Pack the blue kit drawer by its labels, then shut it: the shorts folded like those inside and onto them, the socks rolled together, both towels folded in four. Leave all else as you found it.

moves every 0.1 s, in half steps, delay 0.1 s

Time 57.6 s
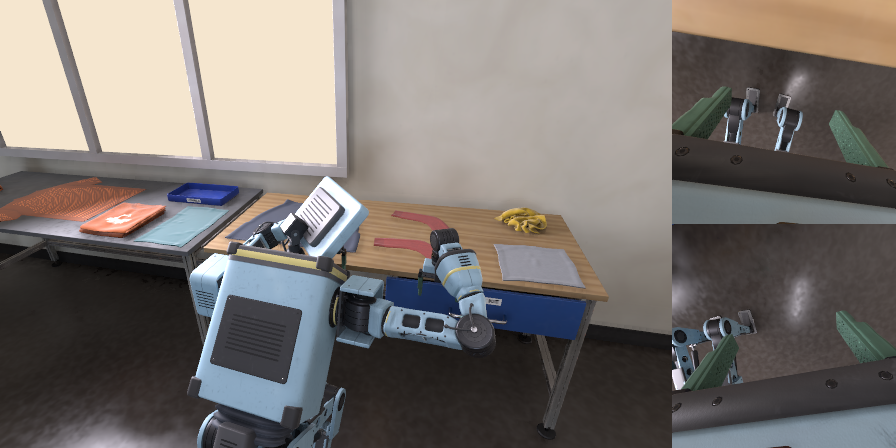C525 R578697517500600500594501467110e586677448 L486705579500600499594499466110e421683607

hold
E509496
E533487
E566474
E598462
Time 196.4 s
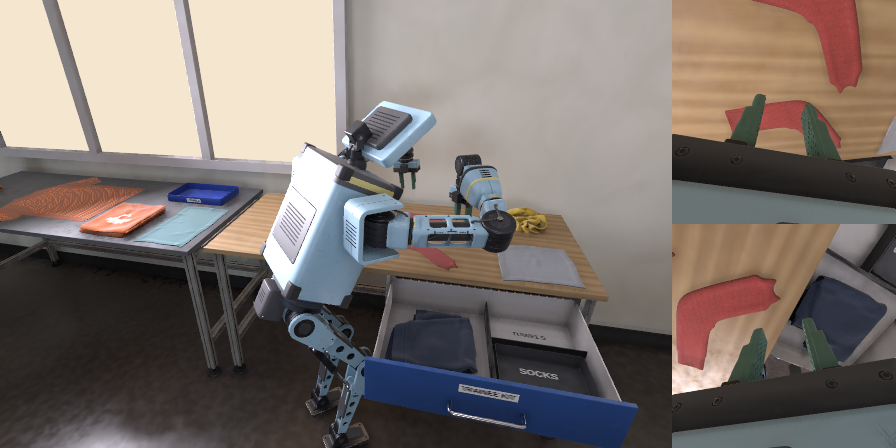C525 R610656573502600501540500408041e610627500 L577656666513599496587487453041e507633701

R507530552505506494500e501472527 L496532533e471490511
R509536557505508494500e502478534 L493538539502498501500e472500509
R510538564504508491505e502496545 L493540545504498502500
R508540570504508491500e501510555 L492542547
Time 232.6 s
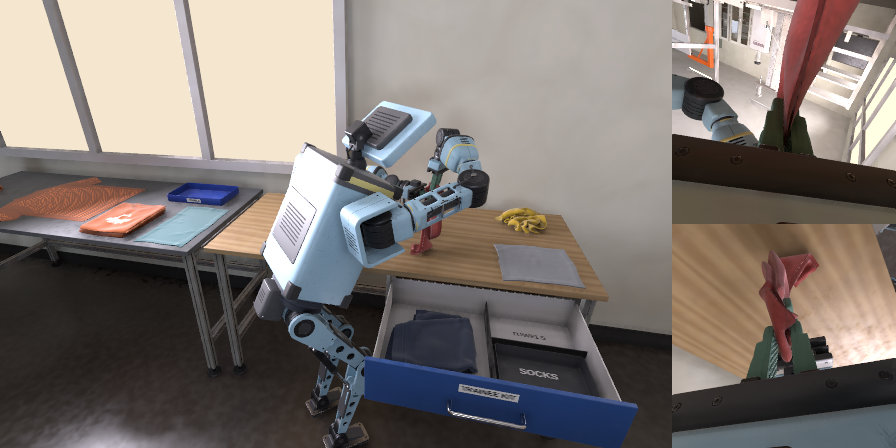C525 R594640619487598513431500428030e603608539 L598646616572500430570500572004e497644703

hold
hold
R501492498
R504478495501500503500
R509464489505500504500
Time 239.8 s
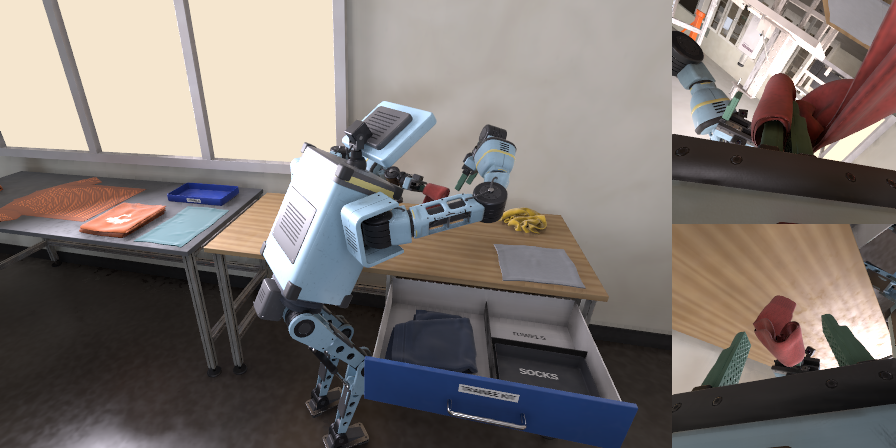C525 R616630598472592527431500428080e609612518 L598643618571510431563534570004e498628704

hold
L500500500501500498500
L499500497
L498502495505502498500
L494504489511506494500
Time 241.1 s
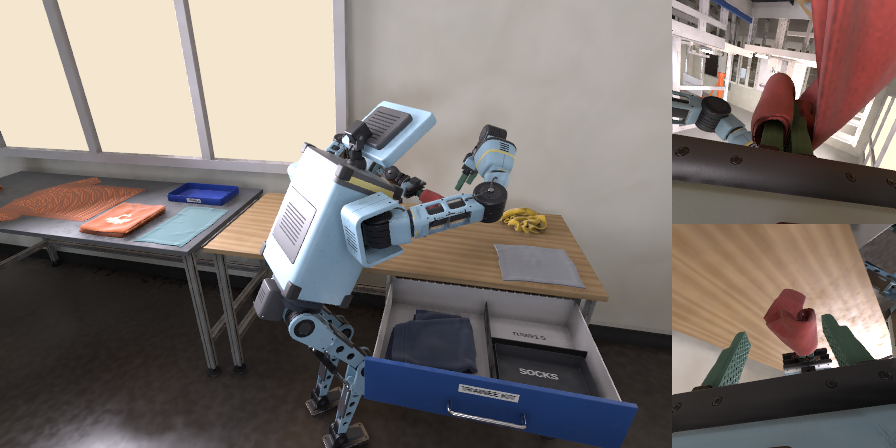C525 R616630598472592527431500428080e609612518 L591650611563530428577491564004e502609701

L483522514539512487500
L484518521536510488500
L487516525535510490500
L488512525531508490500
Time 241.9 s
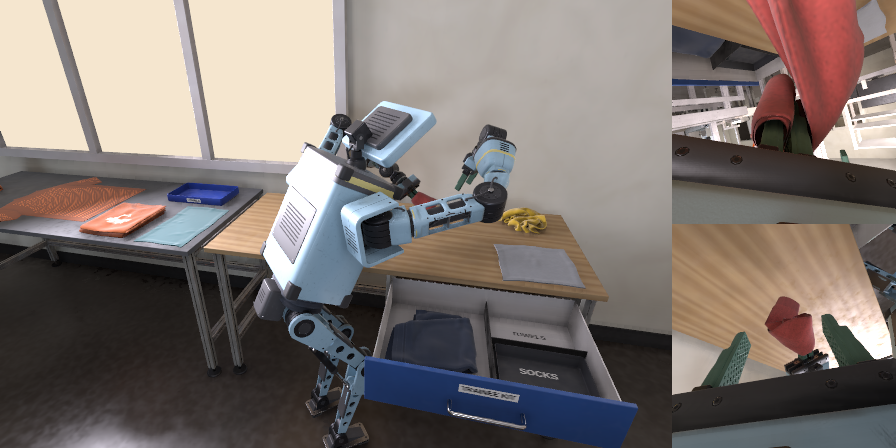C525 R616630598472592527431500428080e609612518 L586656619561551439579455542004e499591695

hold
hold
hold
hold
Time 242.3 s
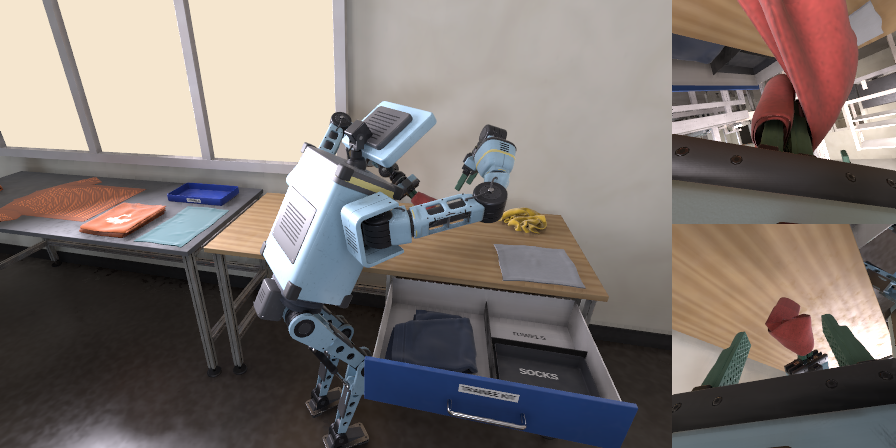C525 R616630598472592527431500428080e609612518 L586656620561552441579454541004e499589694

hold
hold
hold
hold
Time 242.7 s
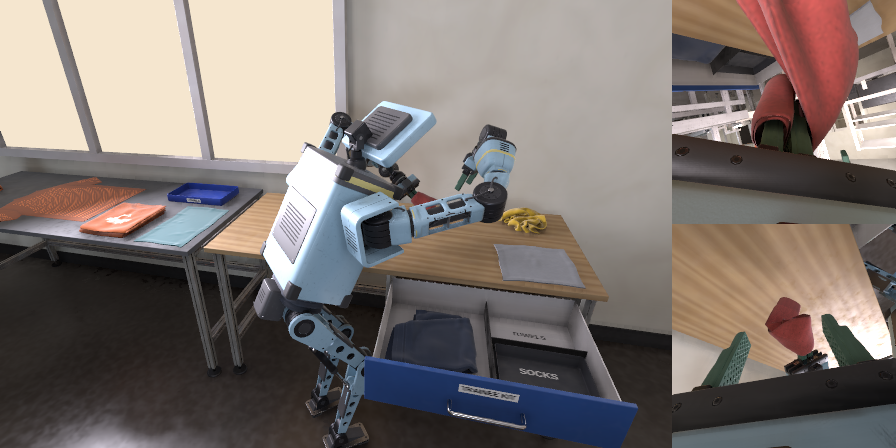C525 R616630598472592527431500428080e609612518 L586656620561552441579454541004e499589694

hold
hold
hold
hold
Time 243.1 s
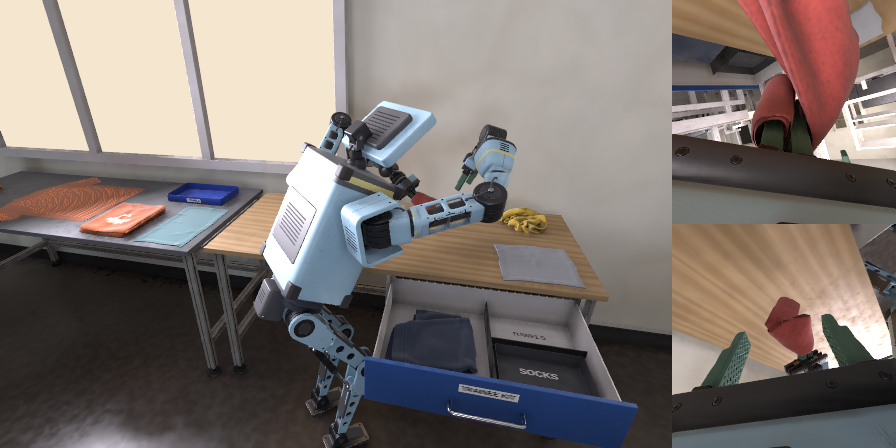C525 R616630598472592527431500428080e609612518 L586656620561552441579454541004e499589694

hold
hold
hold
hold
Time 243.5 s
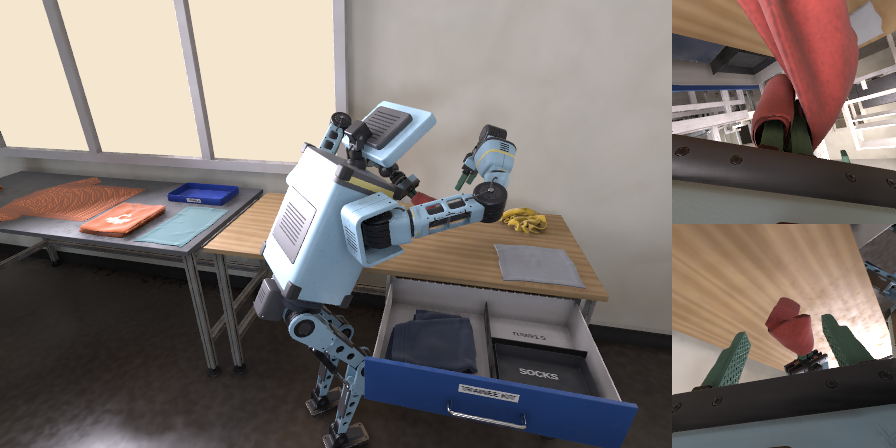C525 R616630598472592527431500428080e609612518 L586656620561552441579454541004e499589694

hold
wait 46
L500500500503502499500
L498500499505506498500
L498502499510510498500
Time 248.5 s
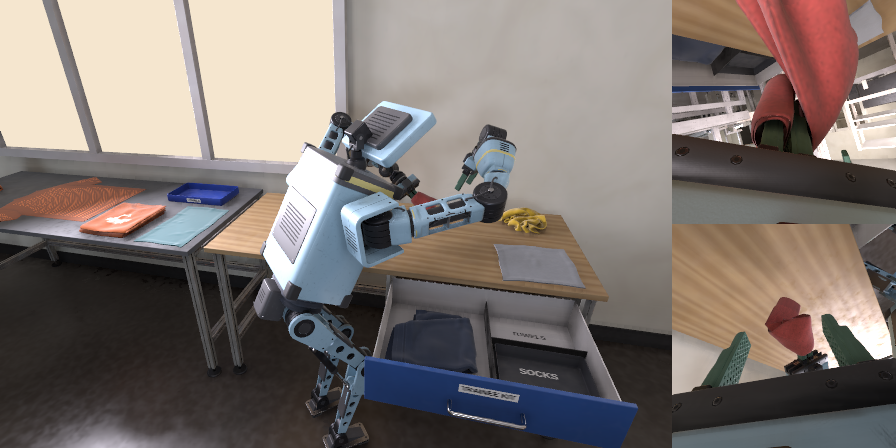C525 R616630598472592527431500428080e609612518 L586656620561553441579453539004e499589694

L498502499514514498500e499512506
L497502501520520496500
L496502500528526491500
L497504501537534486500
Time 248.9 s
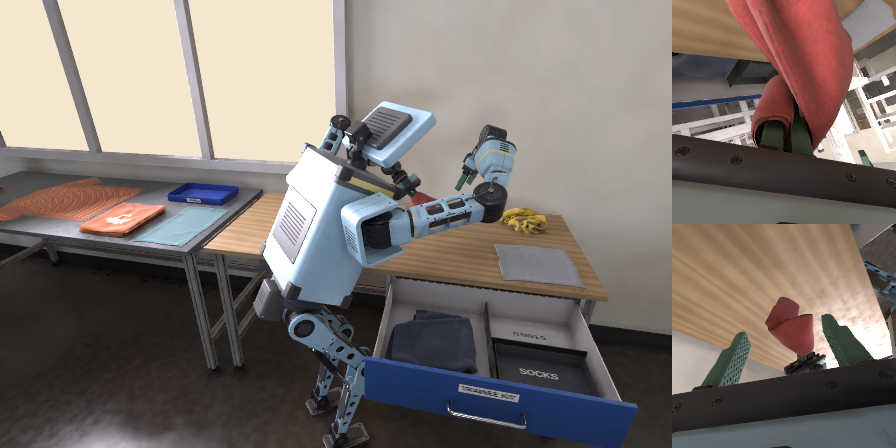C525 R616630598472592527431500428080e609612518 L585657620554560441582445519004e499592696

L497504501549546479500e514518504
L498504504561556466500
L501504507565558455500e511478485
L501502503558556450500e505452474
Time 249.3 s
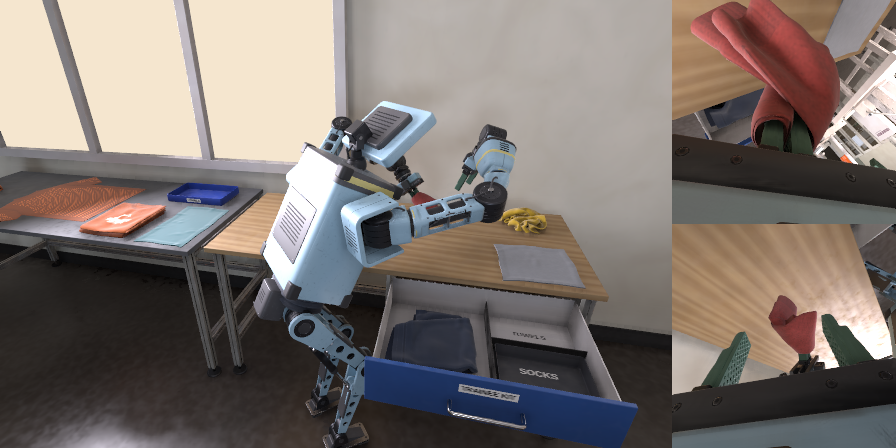C525 R616630598472592527431500428080e609612518 L585658621549572451562432461004e502592695

L502498501545552450500e499436464
L502498501532542458500e497446468
L504498502525534465500
L502498496519530469500e493520516
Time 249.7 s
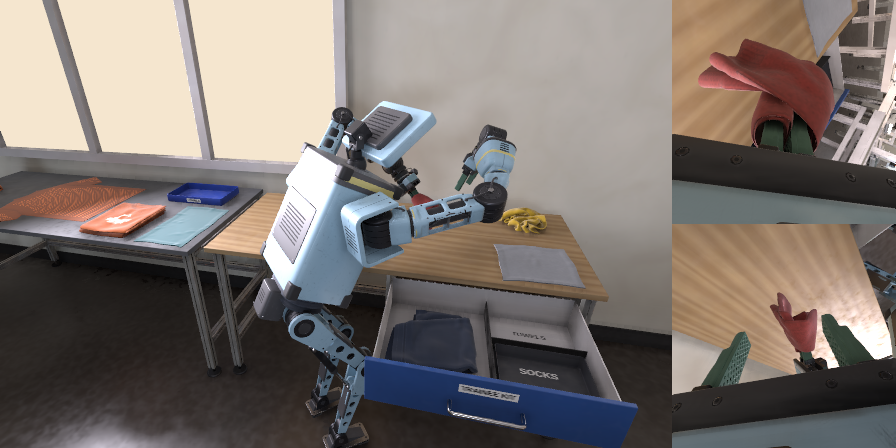C525 R616630598472592527431500428080e609612518 L585657621556569453524433430004e502583689

L501498498515530467500e488552536
L502496501514532465500
L503494499511530466500
L502496496507526470500
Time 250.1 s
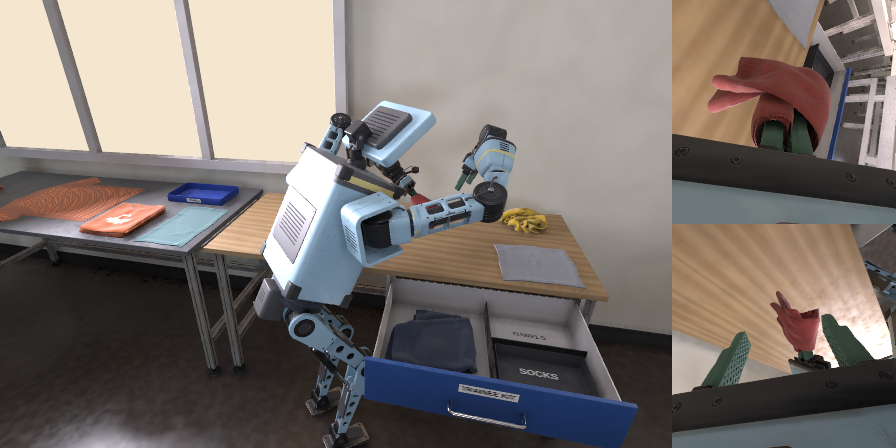C525 R616629598472592527431500428080e609611518 L585657621560560447489441420004e500590694

L500498496505520478500
L499498497502514486500
L500498500501508492500
L500500500502504496500
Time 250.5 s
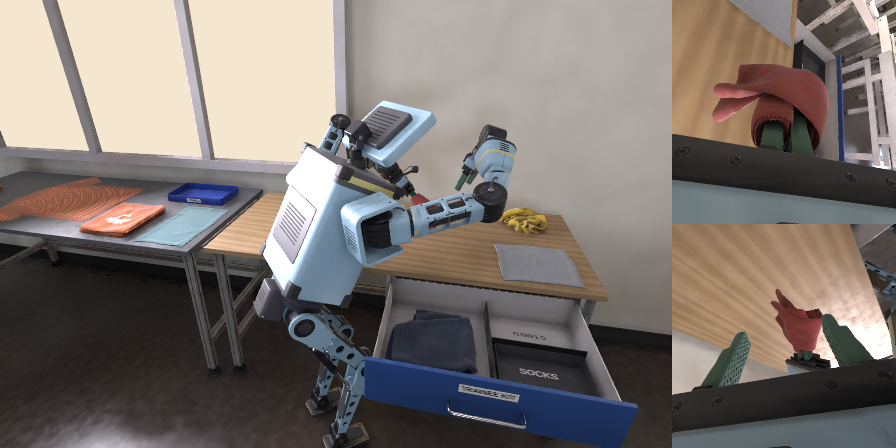C525 R616630598472592527431500428080e609612518 L586656620561553441469447421004e499591695

L500500500
hold
hold
hold
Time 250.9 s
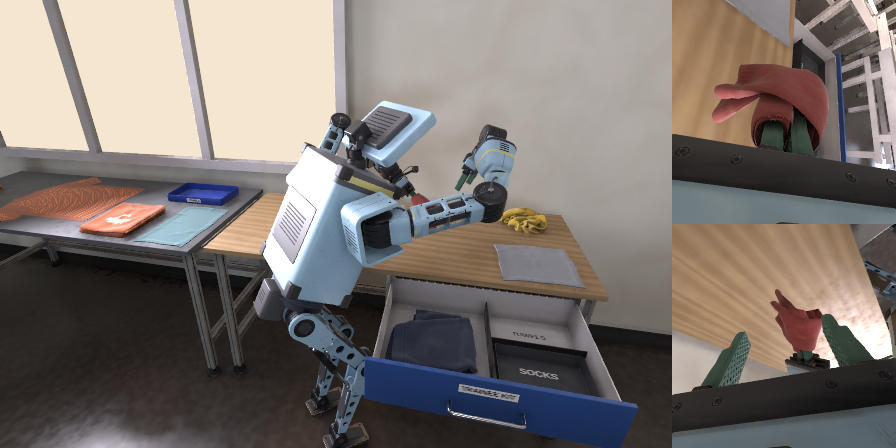C525 R616630598472592527431500428080e609612518 L586656620561553441469447421004e499590695

hold
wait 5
L500500500504504495500
L501498498510512487500
L503496499522520477500
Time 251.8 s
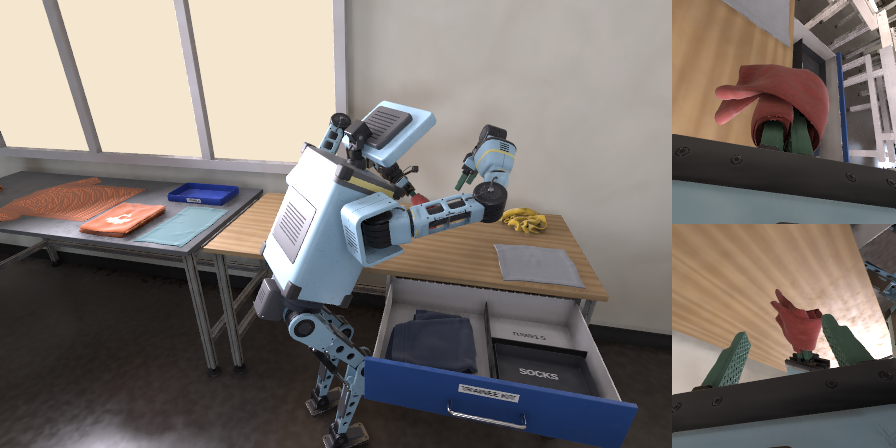C525 R616630598472592527431500428080e609612518 L586656620561552440463452420004e499589694

L503496499533528467500
L503494499541536457500
L505494498548542447500
L505492498553546441500
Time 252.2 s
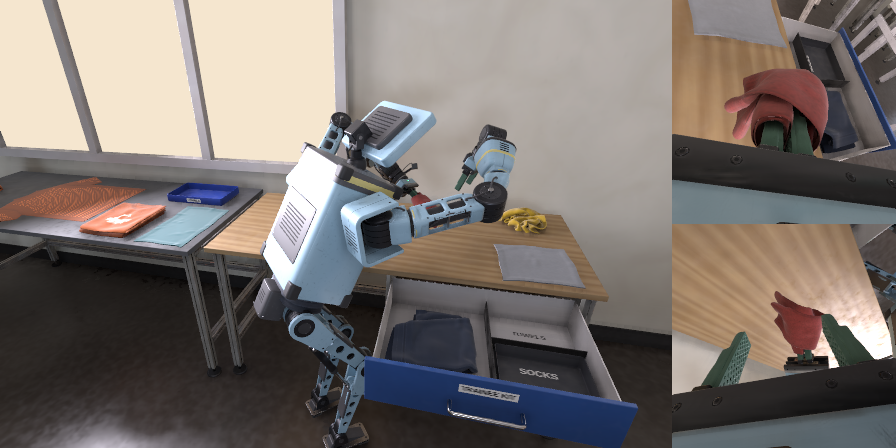C525 R616630598472592527431500428080e609612518 L586655620561551440437486423004e499589694

L505492498556548440500
L503492497559550439500
L504492495558548441500
L503492497553544445500
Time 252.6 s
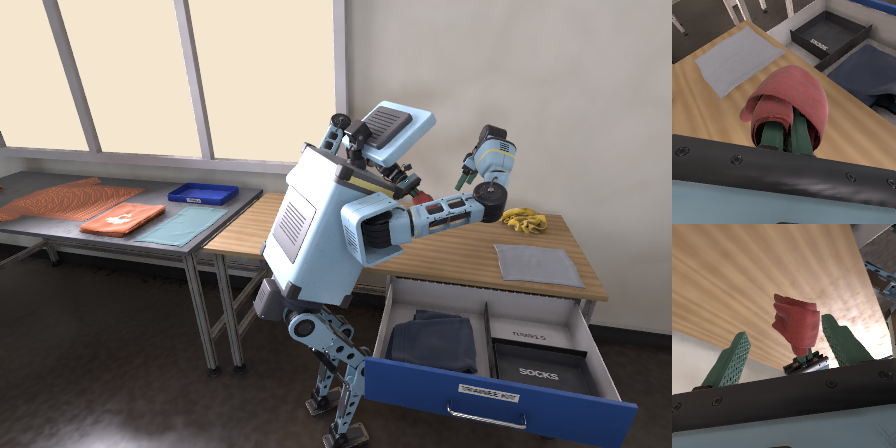C525 R616630598472592527431500428080e609612518 L587653619562549439423553465004e499590695

L503494499547538451500
L503496499539530458500
L503496499529522469500
L501498498517514481500
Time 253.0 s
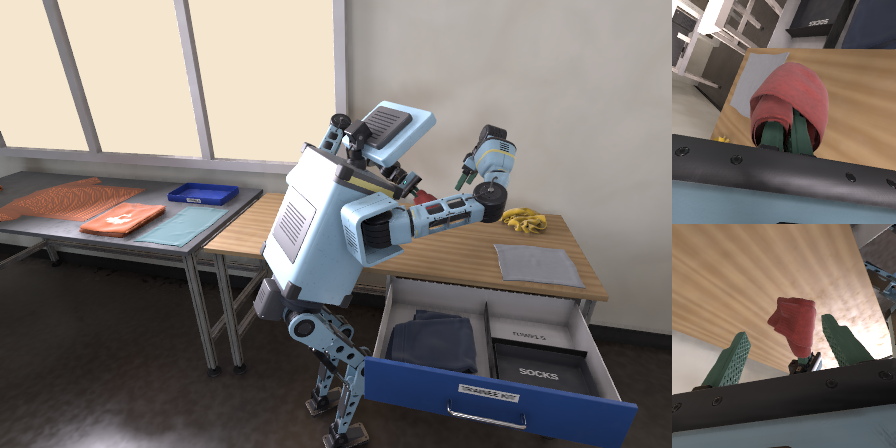C525 R616630598472592527431500428080e609612518 L588652618563548439441581503004e499591695

L501498498508506493500
L500500500501502498500
hold
hold
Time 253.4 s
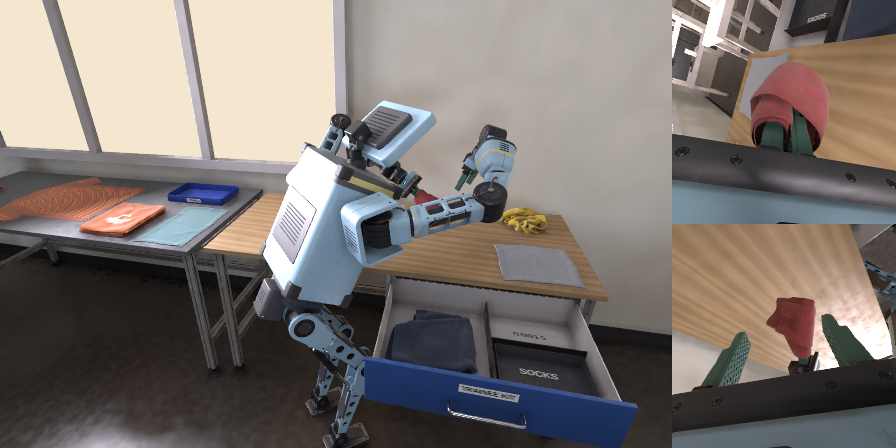C525 R616630598472592527431500428080e609612518 L588652618563548439444582507004e499591695

hold
hold
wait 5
L500500500499500502500
L501500498496496505500
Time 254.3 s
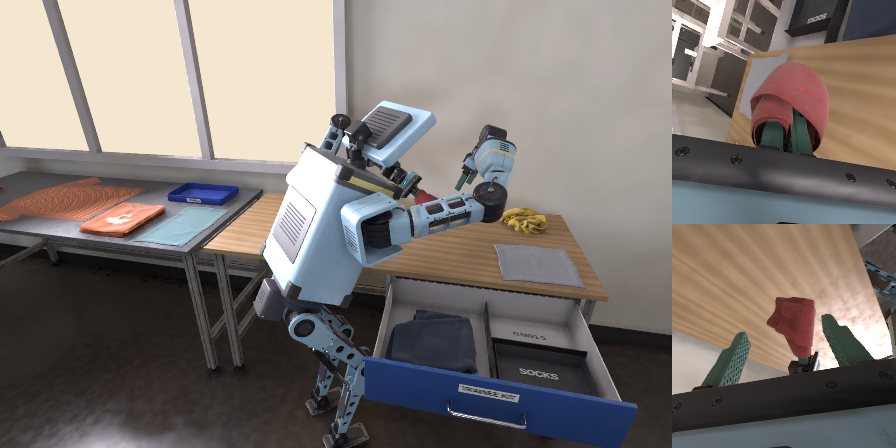C525 R616630598472592527431500428080e609612518 L588652618563548439443582506004e499591695

L503498499487492509500
L502498496478486519500
L503498497471480526500
L504498495461476533500
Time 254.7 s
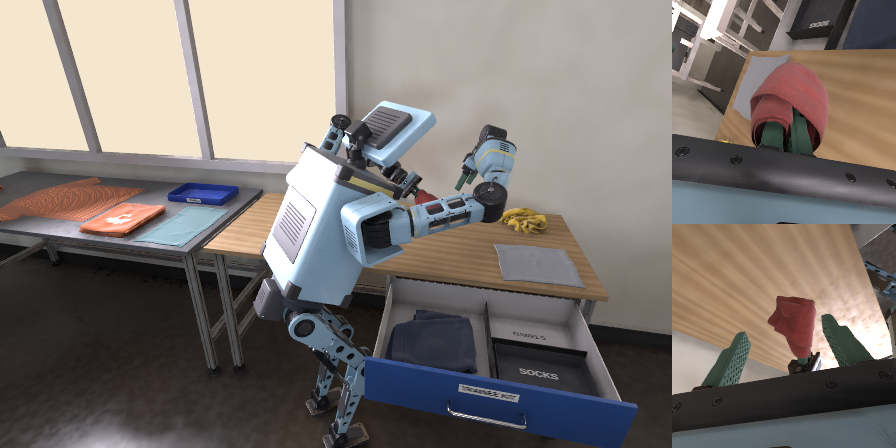C525 R616630598472592527431500428080e609612518 L588652618563547438435575491004e500592695

L504498495454470538500
L506496496449466545500
L507496494442464550500
L507496494435462556500
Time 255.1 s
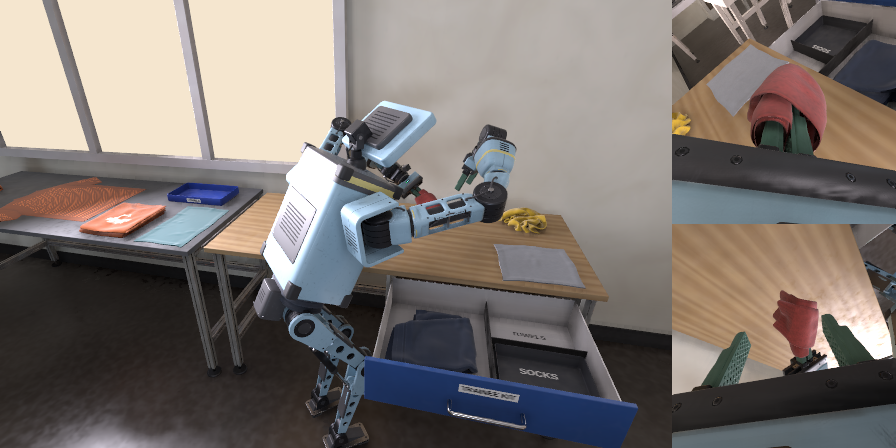C525 R616630598472592527431500428080e609612518 L590651617563543436423541452004e500597697

L508496497431460561500
L510494498429458564500
L510494498426458565500
L509494500424460566500
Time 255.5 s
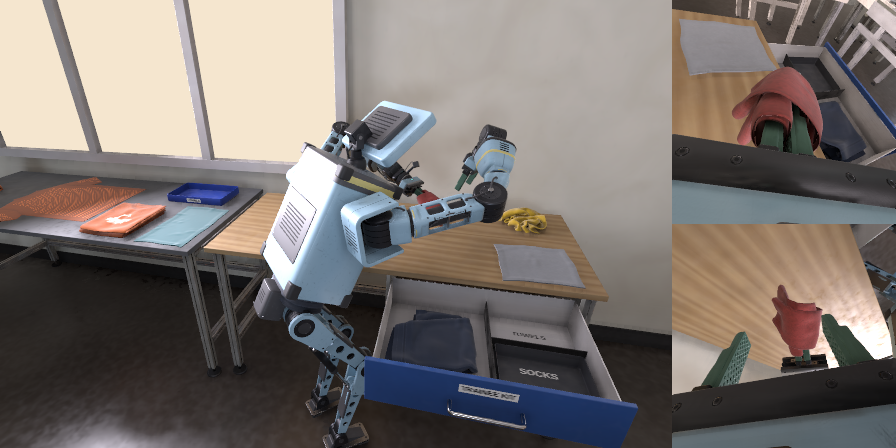C525 R616629598472592527431500428080e609611518 L592650616565538434440472425004e501603699

L508494501423460568500
L508494501425462569500e500520504
L509496504425464567500e498514504
L509494504427466564500e498520505
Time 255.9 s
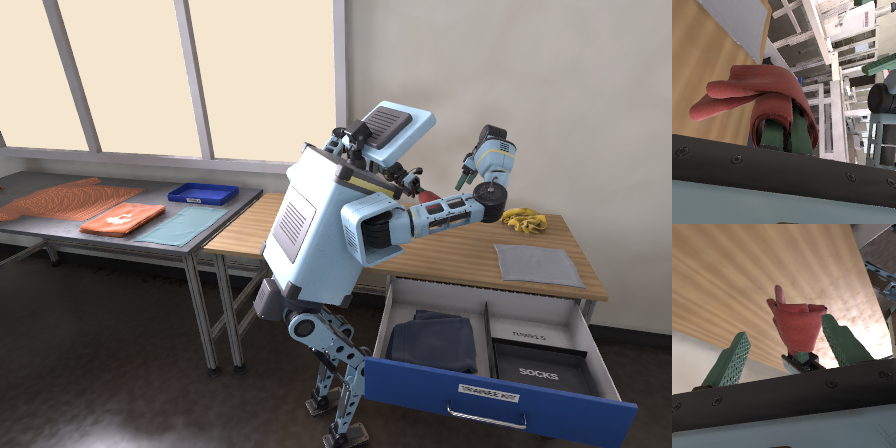C525 R616630598472592527431500428080e609612518 L594649616566533432492414450004e501607701

L508496506431470559500
L507496508438472555500
L506498507444476551500
L506496505450478543500
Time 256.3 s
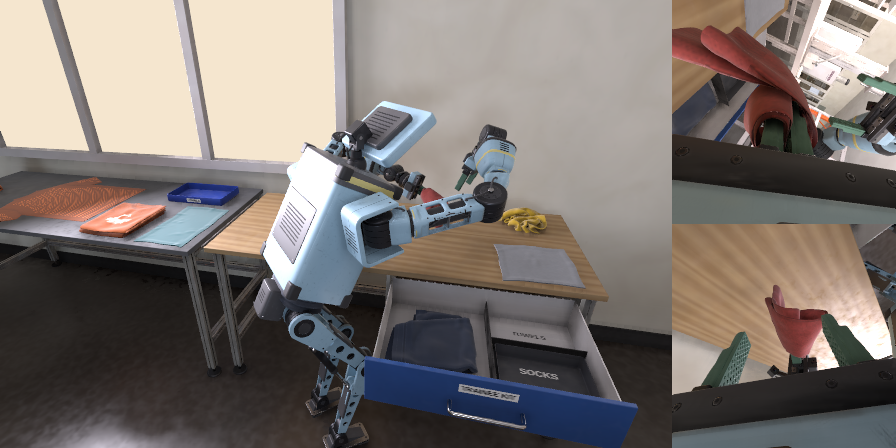C525 R616629598472592527431500428080e609612518 L595648618568528432540408502004e500613702

L506498505457482537500
L505498504466486531500
L502500505474490523500
L502498501483494514500
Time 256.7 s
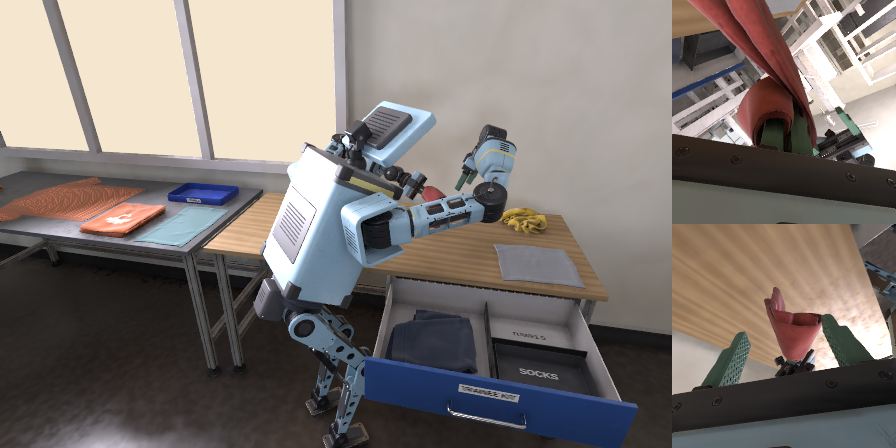C525 R616630598472592527431500428080e609612518 L596647619569526432559425532004e500614703

L500500500492496507500
hold
L500500500500500500500
hold
